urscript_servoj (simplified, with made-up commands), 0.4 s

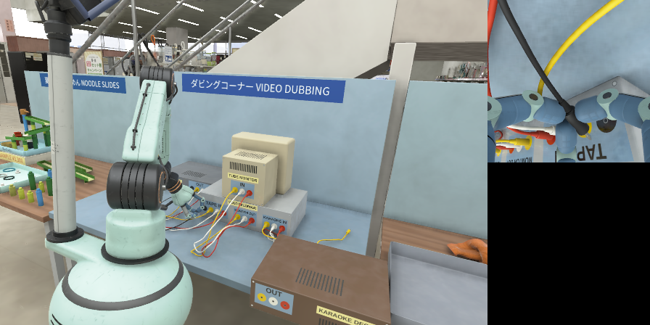R joints -33 39 125 -91 37 107, 414 119 45, 43 -38 -82, 90 28 34, 8, tips 0 -12 131, 12 7 131, -10 4 130. Torso joints 295. Base. Camera -521 -528 622, 87 41 -29, 43 -90 4
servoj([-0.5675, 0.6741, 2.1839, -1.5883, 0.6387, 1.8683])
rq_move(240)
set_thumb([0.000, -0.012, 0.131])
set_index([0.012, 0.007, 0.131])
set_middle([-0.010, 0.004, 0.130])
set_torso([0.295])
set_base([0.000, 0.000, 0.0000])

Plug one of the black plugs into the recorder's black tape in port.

servoj([-0.5493, 0.7472, 2.1227, -1.6298, 0.6547, 1.9037])
rq_move(255)
set_thumb([0.000, -0.006, 0.127])
set_index([0.001, 0.001, 0.124])
set_middle([-0.001, 0.000, 0.124])
